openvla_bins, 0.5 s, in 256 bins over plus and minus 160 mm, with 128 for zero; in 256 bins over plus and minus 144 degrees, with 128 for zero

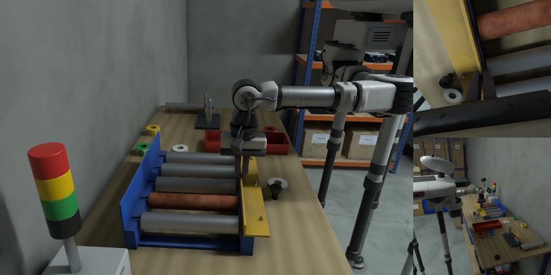R 91 104 774, 0 91 41, -100 -3 5, 6. Base. Camera 500, 1 -91 -42

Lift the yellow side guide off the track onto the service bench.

128 119 124 128 128 128 0 128 128 128
